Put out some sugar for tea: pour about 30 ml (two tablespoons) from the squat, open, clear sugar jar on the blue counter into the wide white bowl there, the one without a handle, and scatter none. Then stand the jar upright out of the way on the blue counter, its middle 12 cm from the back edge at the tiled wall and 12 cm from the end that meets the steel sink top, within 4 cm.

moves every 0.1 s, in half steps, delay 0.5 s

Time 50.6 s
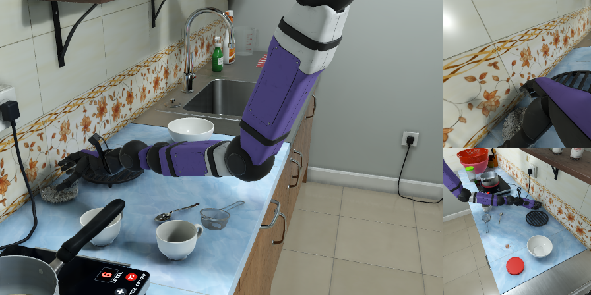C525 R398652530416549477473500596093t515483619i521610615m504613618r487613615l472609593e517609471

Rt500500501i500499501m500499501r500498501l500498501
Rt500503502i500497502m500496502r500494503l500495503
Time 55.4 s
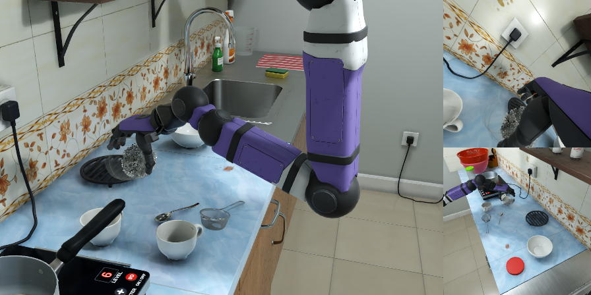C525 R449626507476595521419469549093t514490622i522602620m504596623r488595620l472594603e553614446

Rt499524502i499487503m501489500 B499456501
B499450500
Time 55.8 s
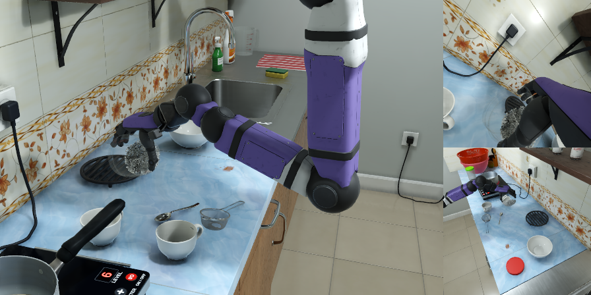C525 R450626513476595521419469549093t514490622i522602620m504596623r488595620l472594603e555614450

B499436501
B499433501
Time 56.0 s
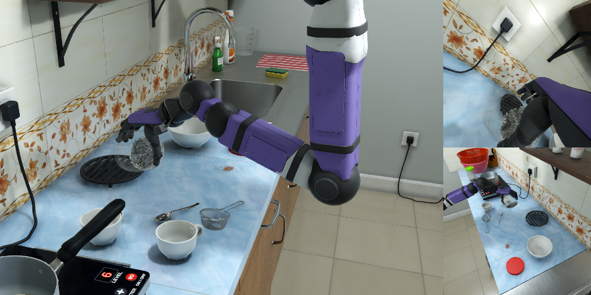C525 R453626523476595521418468549093t514490622i522602620m504596623r488595620l472594603e558614462

B499431501
B499429501
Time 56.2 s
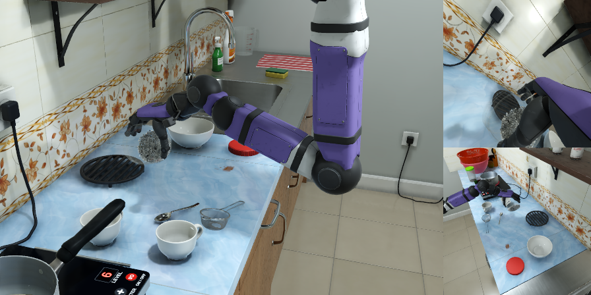C525 R456626531476595521418469549093t514490621i521601620m504595623r488594620l472594603e560614468

B499429501
B499430501
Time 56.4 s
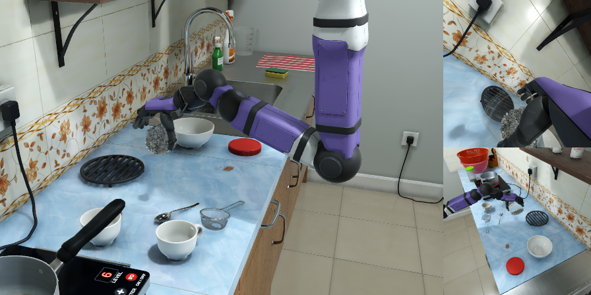C525 R460626548476595521418469548093t514490621i521601620m504595623r488594620l472594603e565614487

B499432501
B499435501
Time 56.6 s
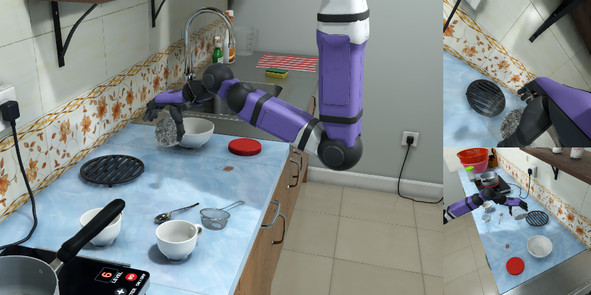C525 R463626558476595521418469548093t514490621i521601620m504595623r488594620l472594603e567614494

B499439501
B499444501
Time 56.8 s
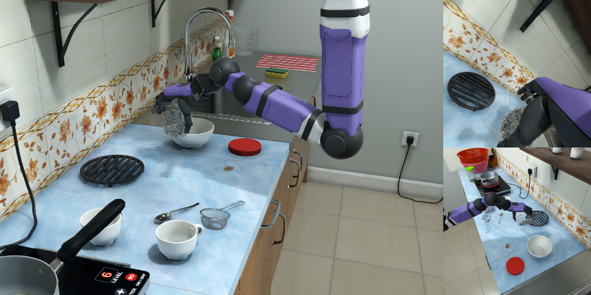C525 R467626573476595521418469548093t514490621i521601620m504595623r488594620l472594603e571614509

Rt500523502 B499449501
B499456501
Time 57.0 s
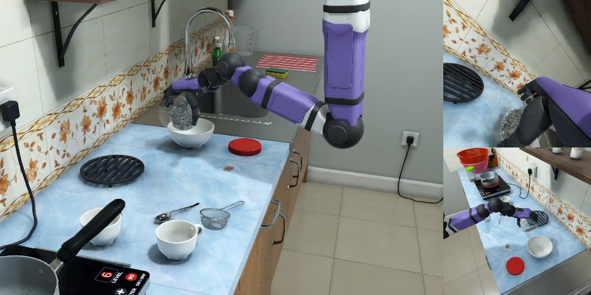C525 R471626588476595521418469548093t514490621i521601620m504595623r488594620l472594603e575614524

B499462501
B500470500
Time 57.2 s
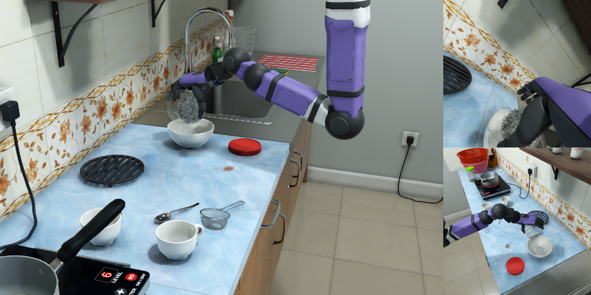C525 R475626602476595521418468548093t514490621i521601620m504595623r488594620l472594603e579614538

B500478500
B499486500
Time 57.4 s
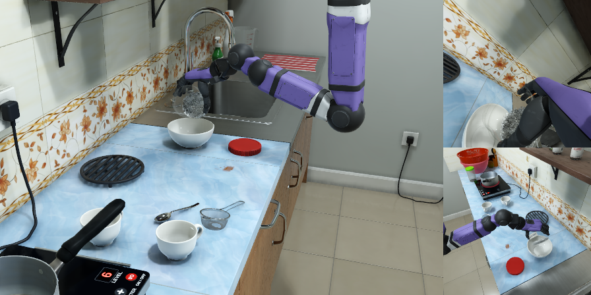C525 R478626613476595521418469548093t514490621i521601620m504595623r488594620l472594603e583614550

B500494500
hold
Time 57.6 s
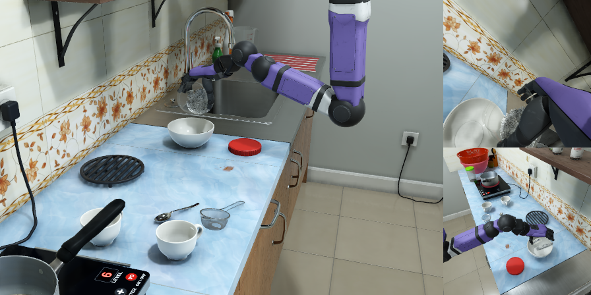C525 R481626623476595521418469548093t515490622i521601620m504595623r488594620l472594603e586614563

hold
hold
